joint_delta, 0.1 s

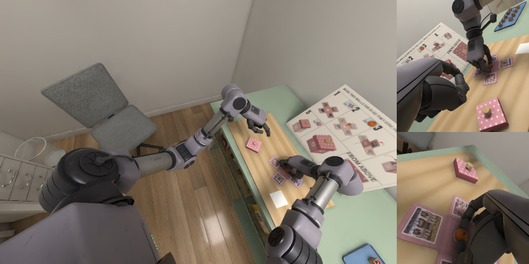R joints 55 -11 40 29 -86 -74, 652 -57 11, 0 0 -100, 13 99 0, 8, tips 15 29 108, 22 58 109, 5 45 65, -12 42 58, -28 40 52. L joints 34 5 101 45 -97 -35, 597 167 139, 13 -20 -97, -56 80 -24, 0, tips 32 -78 94, 26 -110 122, 5 -40 64, -11 -37 59, -27 -36 54. Torso joints 404. Base. Camera 198 55 680, 28 41 -87, 82 -57 0

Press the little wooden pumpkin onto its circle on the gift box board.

R500500500500500500492t500505499i500495498m500500500r500499501l500500500 Lt500500500i500499499m500501501r500500500l500500500 B500500500
